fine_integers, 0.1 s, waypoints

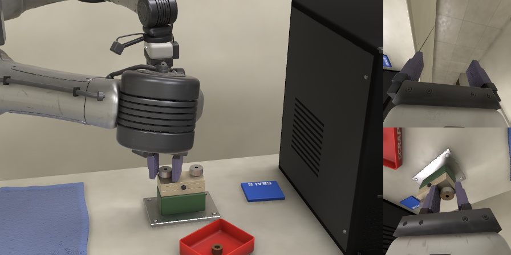R 405 -153 95, 0 0 -100, -91 42 0, 34. L 450 175 160, 0 0 -100, 0 100 0, 94. Camera 223 -1149 650, 21 89 -42, 97 -22 1
40463,-15263,9482,-16968,26432,82,3436,44989,17502,16042,-28,31400,-15,9369

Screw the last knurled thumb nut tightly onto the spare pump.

40463,-15263,9482,-22822,21603,72,3436,45007,17495,16065,-45,31401,-19,9369
